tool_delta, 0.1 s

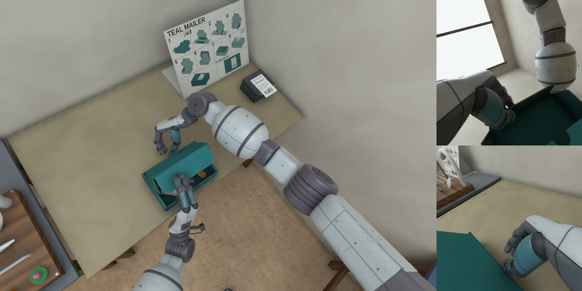R -57 897 367, -2 79 -61, -89 27 38, 15, tips 21 40 153, 30 76 154, 6 76 154. L -3 767 216, -33 -20 92, -28 95 11, 0, tips 22 -48 153, 30 -69 156, 6 -68 153. Base. Camera 950, 15 90 41, 99 -16 0

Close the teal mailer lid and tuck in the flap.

R500499502500500500508t501492501 L500502502499500500501t500501500i501501500m500500500 B500500500
